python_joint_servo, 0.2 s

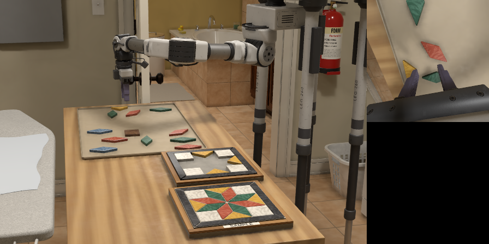R joints -15 97 92 96 83 87 108, 685 -294 76, -1 0 -100, 15 99 0, 43. Torso joints 652. Base. Camera 1436 1832 655, -41 -86 -29, -90 43 0
arm.servo_j([-0.254, 1.689, 1.611, 1.669, 1.449, 1.523, 1.886])
arm.gripper.move(0.043)
torso.move(0.652)
base.move(0.000, 0.000, 0.000)

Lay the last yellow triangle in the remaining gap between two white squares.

arm.servo_j([-0.132, 1.667, 1.631, 1.548, 1.474, 1.511, 1.983])
